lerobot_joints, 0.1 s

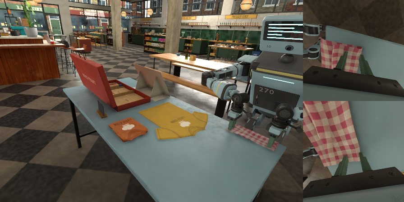R joints 108 28 -92 103 77 -85 -14, 477 -90 24, 1 0 -100, 100 1 1, 35. L joints 113 34 -99 108 -100 80 -14, 466 130 25, 0 1 -100, 100 1 0, 35. Torso joints 360. Base. Camera 1462 234 588, -59 -69 -41, -77 64 4
{"right_j1.pos": 108.1, "right_j2.pos": 27.6, "right_j3.pos": -92.0, "right_j4.pos": 103.3, "right_j5.pos": 76.9, "right_j6.pos": -85.0, "right_j7.pos": -13.9, "right_grip.pos": 32, "left_j1.pos": 113.4, "left_j2.pos": 34.0, "left_j3.pos": -98.6, "left_j4.pos": 108.3, "left_j5.pos": -99.8, "left_j6.pos": 80.4, "left_j7.pos": -14.0, "left_grip.pos": 32, "t1.pos": 360.3, "forward.pos": 0.0, "left.pos": 0.0, "turn_left.pos": 0.0}

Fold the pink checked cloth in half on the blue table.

{"right_j1.pos": 107.9, "right_j2.pos": 27.6, "right_j3.pos": -92.1, "right_j4.pos": 103.3, "right_j5.pos": 76.6, "right_j6.pos": -84.8, "right_j7.pos": -13.8, "right_grip.pos": 32, "left_j1.pos": 113.2, "left_j2.pos": 34.0, "left_j3.pos": -98.7, "left_j4.pos": 108.3, "left_j5.pos": -99.9, "left_j6.pos": 80.3, "left_j7.pos": -14.0, "left_grip.pos": 32, "t1.pos": 360.3, "forward.pos": 0.0, "left.pos": 0.0, "turn_left.pos": 0.0}
